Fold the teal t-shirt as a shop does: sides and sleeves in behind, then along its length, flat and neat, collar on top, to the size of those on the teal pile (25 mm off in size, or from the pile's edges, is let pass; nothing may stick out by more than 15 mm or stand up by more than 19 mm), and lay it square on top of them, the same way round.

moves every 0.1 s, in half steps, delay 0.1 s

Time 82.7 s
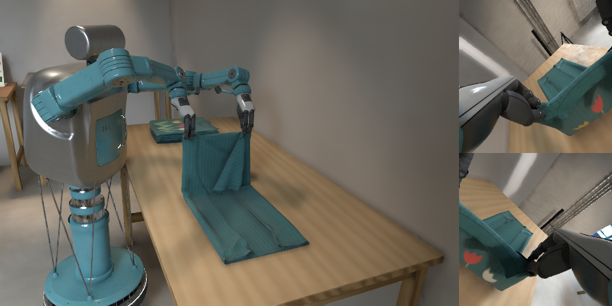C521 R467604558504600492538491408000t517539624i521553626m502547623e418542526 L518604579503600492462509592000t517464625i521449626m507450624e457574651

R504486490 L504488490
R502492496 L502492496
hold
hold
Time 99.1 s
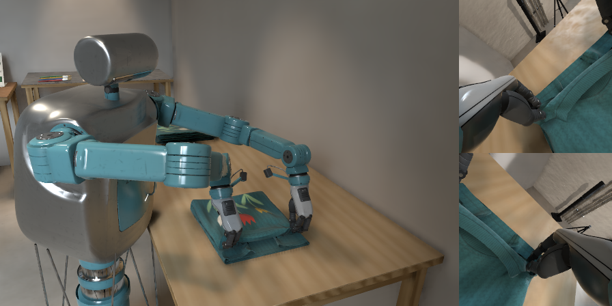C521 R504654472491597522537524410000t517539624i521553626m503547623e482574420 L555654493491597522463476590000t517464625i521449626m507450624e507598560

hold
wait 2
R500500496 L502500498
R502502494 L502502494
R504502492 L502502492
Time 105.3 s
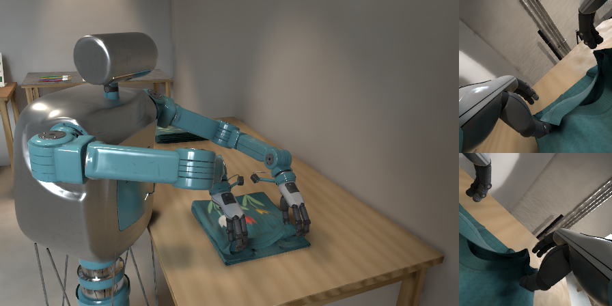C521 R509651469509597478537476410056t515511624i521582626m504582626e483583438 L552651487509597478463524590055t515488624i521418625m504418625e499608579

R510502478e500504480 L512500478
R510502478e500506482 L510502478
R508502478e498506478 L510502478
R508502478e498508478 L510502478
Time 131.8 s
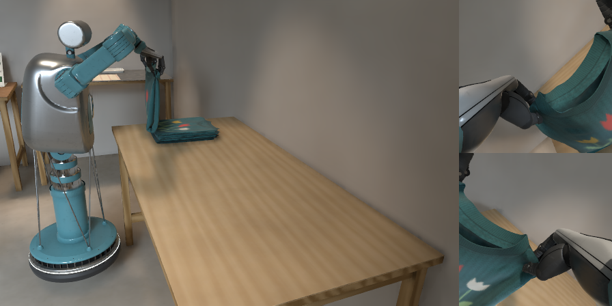C521 R415576703514599505593485535002t521533625i521551626m504548625e395535619 L396576754514599505408515465002t507466624i522453625m510446627e334549806

R536552516498500508500 L536550516496500508500e512530504
R540548516496500508500 L540548516496500508500e516530500
R544546518496500508500 L542548516496500508500e516526500
R546548517498500508500 L544546518498500508500e514526498
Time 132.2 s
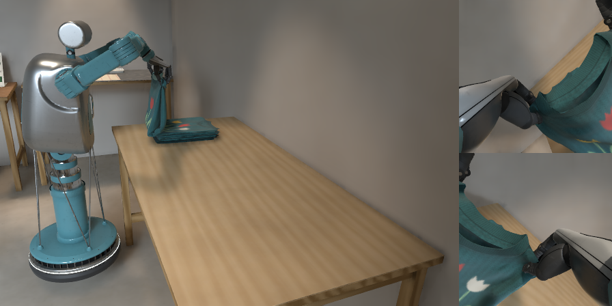C521 R422585706509600503593491535002t521533625i521551626m504548625e399540622 L403585757509600503407509465002t507467624i522453625m510446627e337555807

R544546516498500508500 L544546518498500506500e518538498
R542546516498500508500 L542546518498500506500
R542546518498500506500 L542548518498500506500
R544546516498500506500 L544546518498500506500
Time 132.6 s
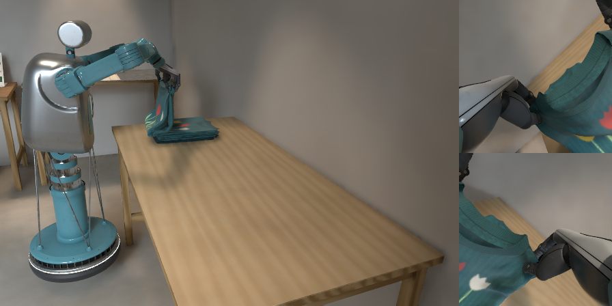C521 R431595709503600501594497535002t521533625i521551626m504548625e403546627 L412595761503600501407503465002t507467624i522453625m510446627e340562807

R542544514498500506500 L540544516498500506500
R538540514498500504500 L538538514498500504500
R532532512500500502500 L532532512498502504500
R526524510500500502500 L526526510
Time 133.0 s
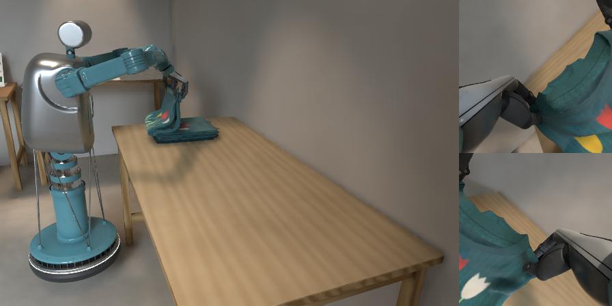C521 R440605713498600499594502535002t521533625i521551626m504548625e406551632 L421605764498600500407498464002t507467624i522453625m510446627e344567804

R518518506500500502500 L518518508
R512512504 L512510506500500500500
R506506502
L500502500
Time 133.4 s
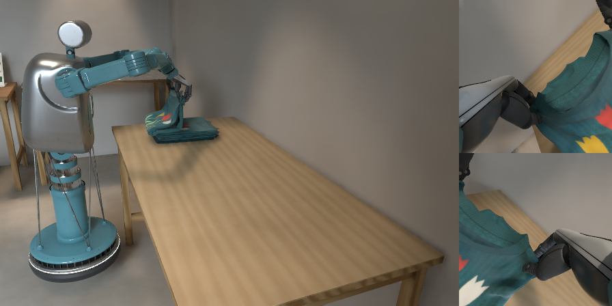C521 R444608715497600499594503535002t521533625i521551626m504548625e407554634 L425608766497600499406497465002t506467624i522453625m510446627e346569803

hold
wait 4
R500498498
hold
hold
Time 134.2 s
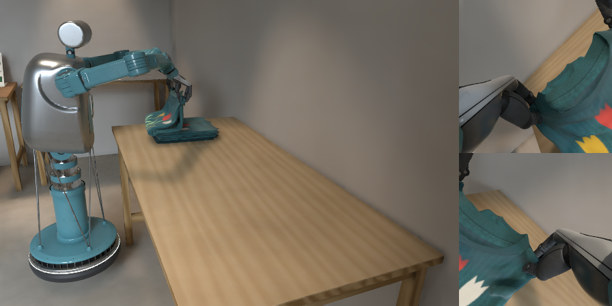C521 R444609715497600499594503535002t521533625i521551626m504548625e407554634 L424609766497600499406497465002t506467624i522453625m510446627e346569803

hold
hold
B504499500
B515499500
B529498500
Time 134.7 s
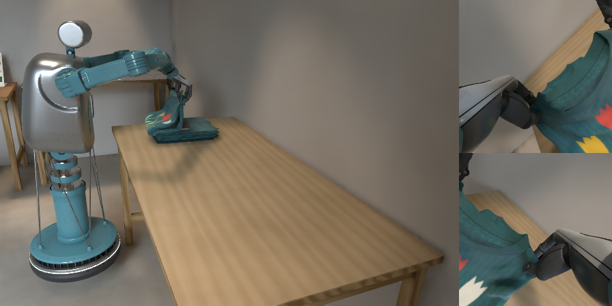C521 R444608715498600499594503535002t521533625i521551626m504548625e407554634 L425608766497600499406497465002t506467624i522453625m510446627e346569803

B539498500
L506504502 B538498500
B527499500
L496496498500500500500
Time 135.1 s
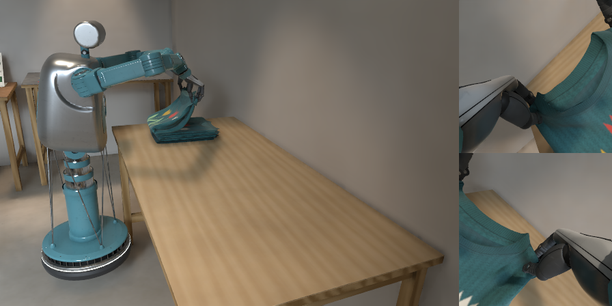C521 R460609720497600499594503535002t521533625i521551626m504548625e421554638 L441609771497600499406497465002t506467624i522453625m510446627e360569808

R494496498500500500500 L494494498
hold
hold
hold
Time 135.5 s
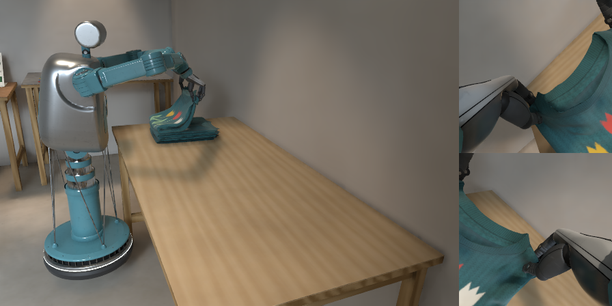C521 R460608720497600499594503535002t521533625i521551626m504548625e424554639 L441608771497600499406497465002t506467624i522453625m510446627e363569808

hold
hold
R500500500
hold
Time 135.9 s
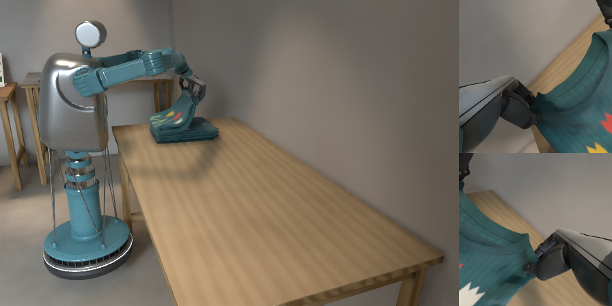C521 R460608720497600499594503535002t521533625i521551626m504548625e423554639 L441608771497600499406497465002t506467624i522453625m510446627e363569808

hold
R506502502500500502500 L506502502498500502500
R514504506498500504500 L516504506498500504500
R526510510496500508500 L526510510496502508500
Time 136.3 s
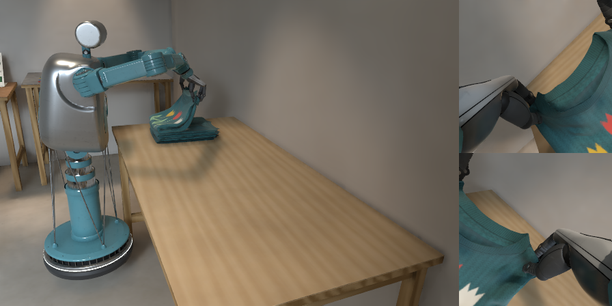C521 R461609720496600499594504535002t521533625i521551626m504548625e424555640 L442609771496600498407496465002t506467624i522453625m510446627e363569808

R534514512496500512500 L532516512496502512500
R536522512496500512500 L536522514496500512500
R534530512496500510500 L534530512496500510500
R530538512496500510500 L530538512496500508500
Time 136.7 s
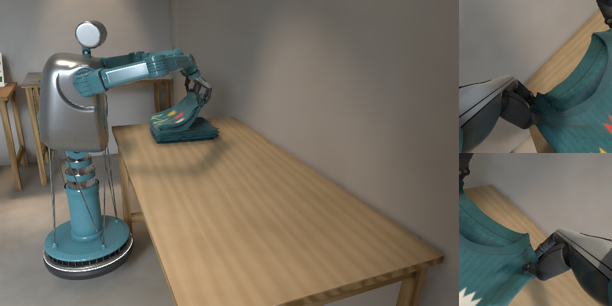C521 R468613722488599495593513535001t521533625i521551626m504548625e425558646 L449613774488599495407487465002t506467624i522453625m510446627e367571803

R528542512498500510500 L528542512498500508500
R526544510498500508500 L526544510498500510500
R522546508496500508500 L522546508498500510500
R518548506496500508500 L518548508496500508500
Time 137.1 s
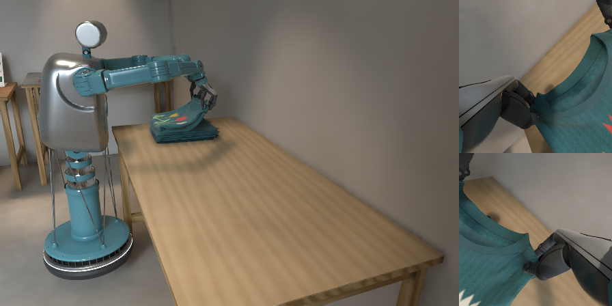C521 R473621725481598493592520535001t521533625i521551626m504547625e425564654 L454621776481598493408480466002t506467624i521453624m510446627e372575798

R516546506496500508500 L516548508496500508500
R516544504498500508500 L514544506496500508500
R512540504498500508500 L512540504498500508500
R508534502498500506500 L508532502498500506500
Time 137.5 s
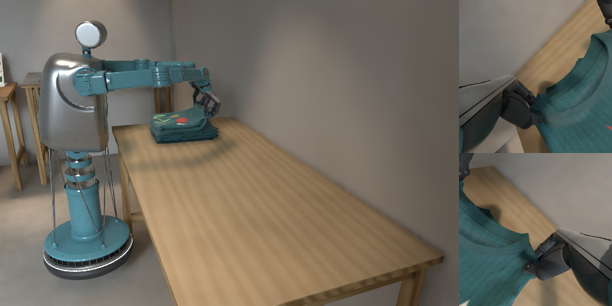C521 R476631726475596491590527534001t521533625i521551626m504547625e425571661 L457631777475596490410473466002t506467624i521453624m509446627e376579791

R506526502498500506500 L506526502498500506500
R504520502 L504518502
R502514502498500502500 L502514500
hold
